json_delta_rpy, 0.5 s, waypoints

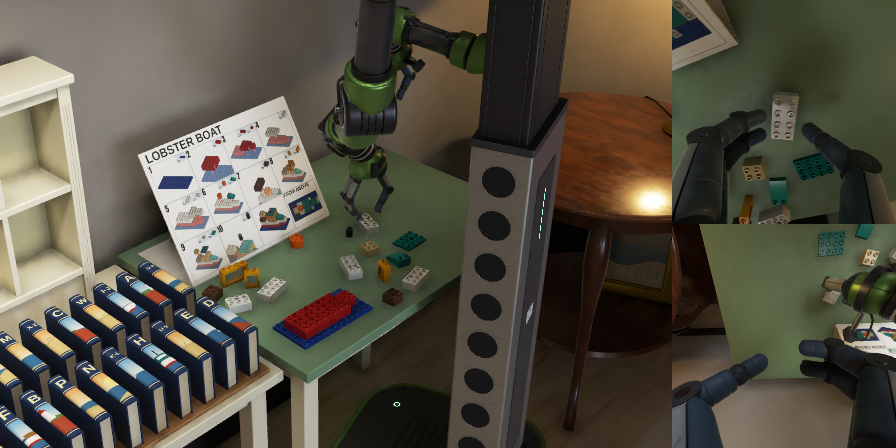R 261 -308 995, 0 0 -100, 26 97 0, 30, tips 0 -24 130, 12 23 131, -12 23 131. L 256 -156 791, 0 0 -100, -67 -75 0, 38, tips 0 28 145, 12 -27 146, -12 -26 146. Base. Camera -534 1718 1967, 36 -78 -51, -91 -42 1

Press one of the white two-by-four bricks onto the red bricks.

{"right": {"position": {"x": 0.5, "y": 2.3, "z": 0.4}, "thumb": {"thumb_x": 0.0, "thumb_y": -0.1, "thumb_z": -0.1}, "index": {"index_x": 0.0, "index_y": -0.1, "index_z": 0.3}, "middle": {"middle_x": 0.0, "middle_y": -0.2, "middle_z": -0.1}}, "left": {"position": {"x": -1.2, "y": 2.4, "z": -2.7}, "thumb": {"thumb_x": 0.0, "thumb_y": 0.3, "thumb_z": 0.0}, "index": {"index_x": 0.0, "index_y": -0.1, "index_z": -0.1}, "middle": {"middle_x": 0.0, "middle_y": 0.1, "middle_z": 0.1}}}
